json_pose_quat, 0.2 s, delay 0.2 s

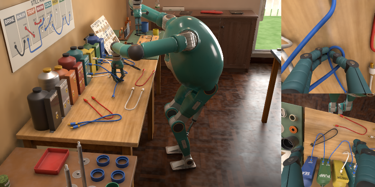R 327 -176 300, 0 0 -100, 0 100 0, 126, tips 0 -75 146, 12 74 147, -12 74 147. L 490 66 19, -2 2 -100, -81 59 3, 0, tips 0 10 146, 12 -5 147, -12 -8 147. Base. Camera 525 1862 821, -9 -89 -45, -99 11 -2
{"right": {"position": [0.327, -0.176, 0.300], "rotation": [0.002, 0.000, 1.000, 0.001], "gripper": 0.126, "thumb": [0.000, -0.075, 0.146], "index": [0.012, 0.074, 0.147], "middle": [-0.012, 0.074, 0.147]}, "left": {"position": [0.490, 0.066, 0.019], "rotation": [0.003, 0.455, -0.890, -0.014], "gripper": 0.000, "thumb": [0.000, 0.010, 0.146], "index": [0.012, -0.005, 0.147], "middle": [-0.012, -0.008, 0.147]}, "base": [0.000, 0.000, 0.000]}

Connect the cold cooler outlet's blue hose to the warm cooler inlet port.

{"right": {"position": [0.327, -0.176, 0.301]}, "left": {"gripper": 0.026, "thumb": [0.000, 0.025, 0.145], "index": [0.012, -0.024, 0.147], "middle": [-0.012, -0.025, 0.146]}}
